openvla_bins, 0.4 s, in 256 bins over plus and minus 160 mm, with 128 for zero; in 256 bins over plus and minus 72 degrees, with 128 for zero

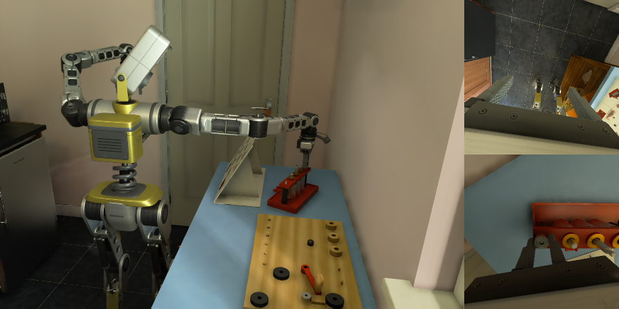R 332 45 1724, -3 94 35, -32 32 -89, 27. L -532 -326 1966, -3 94 35, 99 8 -13, 110. Base. Camera 1626, 3 -94 -35

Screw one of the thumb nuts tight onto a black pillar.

128 128 128 126 177 146 45 128 128 128 128 128 128 255 128 128 128
